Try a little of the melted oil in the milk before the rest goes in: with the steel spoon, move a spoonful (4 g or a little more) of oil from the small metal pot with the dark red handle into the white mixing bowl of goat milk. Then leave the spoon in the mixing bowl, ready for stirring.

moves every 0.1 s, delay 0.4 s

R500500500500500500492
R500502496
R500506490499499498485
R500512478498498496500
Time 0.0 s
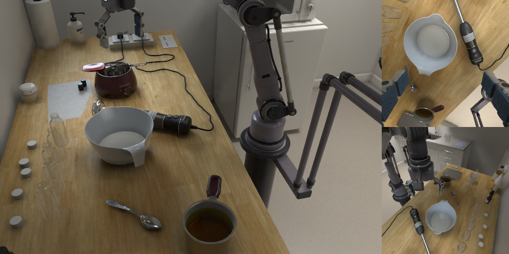C537 R451591476498600500569502572106

R499520466496497494491
R499527455495496493500
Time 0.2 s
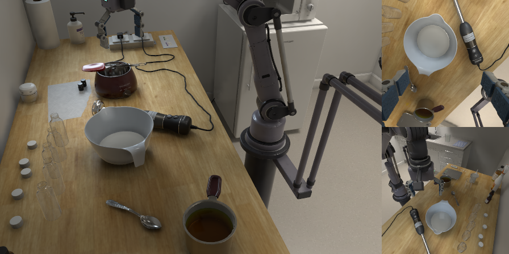C537 R451591476498600500569502572098

R499532448495496492491
R499536444494496491500
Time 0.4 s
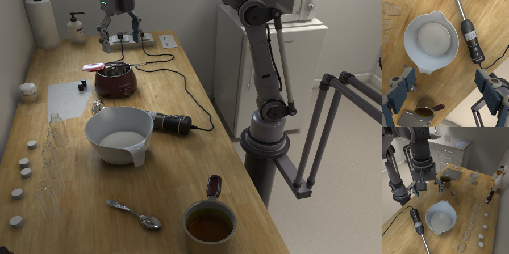C537 R451594471501600498568501573090

R500537445494495491492
R499539446493495491500
